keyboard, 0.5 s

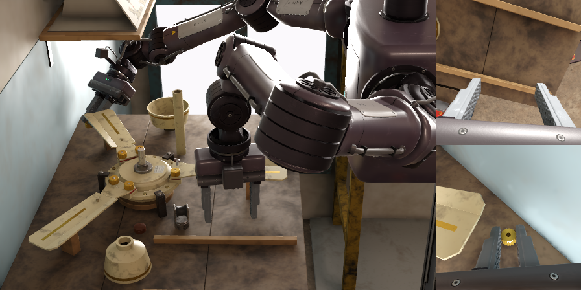R -341 831 1563, -53 58 -62, -76 0 65, 18. L 0 718 1001, 0 100 1, 99 0 12, 67. Base. Camera 861, -2 50 86, 100 3 0

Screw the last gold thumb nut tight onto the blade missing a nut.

R> d85 r26 w59 x7
